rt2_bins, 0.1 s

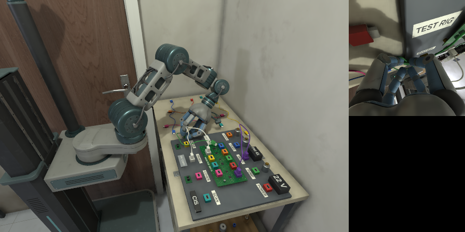R 449 23 31, -69 -26 -68, -52 -48 71, 18, tips 0 -22 158, 19 0 157, 0 15 155, -15 0 155. Base. Camera 295 -598 562, 14 82 -56, 98 -20 -5

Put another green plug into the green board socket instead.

0 128 128 128 128 128 128 228 128 128 128 128 128 128 128 128 128 127 128 128 128 128 128
